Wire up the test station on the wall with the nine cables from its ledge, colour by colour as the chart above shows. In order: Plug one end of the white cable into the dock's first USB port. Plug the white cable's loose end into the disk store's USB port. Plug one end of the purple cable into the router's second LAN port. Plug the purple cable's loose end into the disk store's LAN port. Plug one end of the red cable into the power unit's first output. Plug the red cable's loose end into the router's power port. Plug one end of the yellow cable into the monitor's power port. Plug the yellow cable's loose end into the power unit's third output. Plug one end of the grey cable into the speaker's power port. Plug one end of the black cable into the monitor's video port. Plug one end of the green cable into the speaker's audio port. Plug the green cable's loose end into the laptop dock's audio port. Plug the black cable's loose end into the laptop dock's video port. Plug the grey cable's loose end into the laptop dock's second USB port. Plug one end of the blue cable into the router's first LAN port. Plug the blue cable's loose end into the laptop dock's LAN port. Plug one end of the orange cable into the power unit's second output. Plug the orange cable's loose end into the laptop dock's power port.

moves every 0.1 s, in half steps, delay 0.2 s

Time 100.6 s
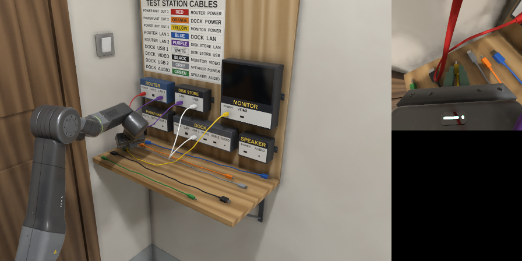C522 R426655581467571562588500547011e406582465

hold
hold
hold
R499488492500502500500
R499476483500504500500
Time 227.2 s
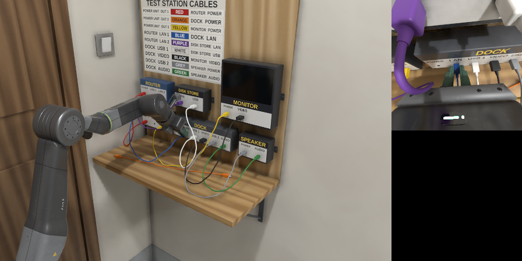C522 R490632567544570556578500438014e410581460

R498498499
R497496497
R494490492501500498500
R486478480
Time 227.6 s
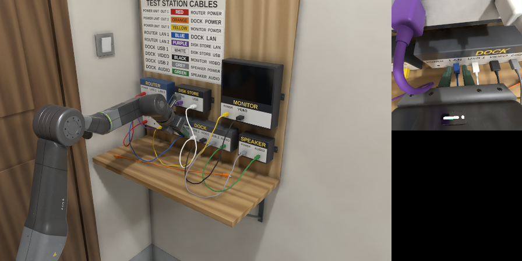C522 R490632567544571556578500438026e410581460

R470464461
R456454443
R447452430500498500500
R444458425500496500500
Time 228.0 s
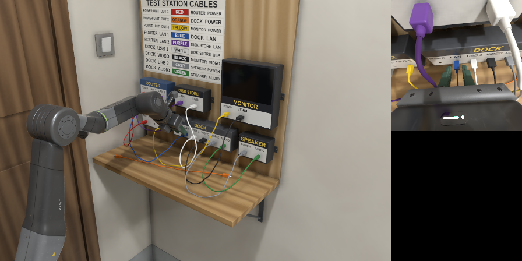C522 R486626561545570556578500438026e405577451

R442468426500490500500
R446480431500482500500
R452492440500472500500
R457498446499466502500
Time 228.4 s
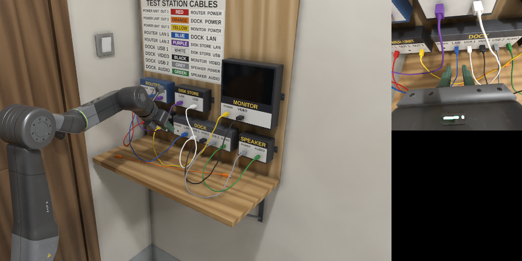C522 R473618546542569559582500443026e396573433

R460502449499464502500
R460502449498462499500
R460502452498462499500
R459506456499462502500
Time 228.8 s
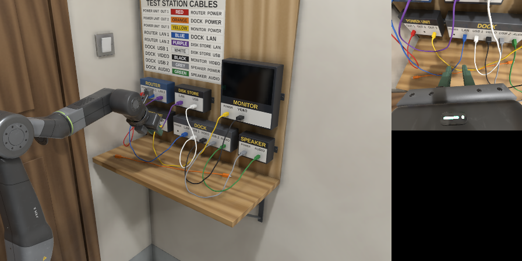C522 R465618535528569566592500461026e392572423

R460514470499462502500
R461522487498462499500
R461534506498462499500
R460540518499462502500
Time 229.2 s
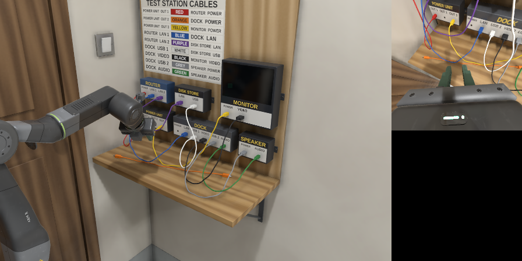C522 R456620527508570571599499489026e387573417

R462542525499462502500
R462544525500462500500
R461544527500462500500
R461544527500462500500
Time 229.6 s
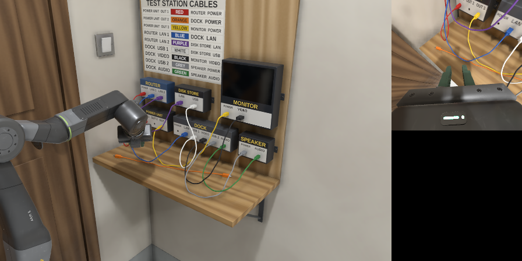C522 R446629530486570570598499521026e392572423

R462542525500462500500
R462542525500464500500
R464542529498464499500
R468540533498462499500
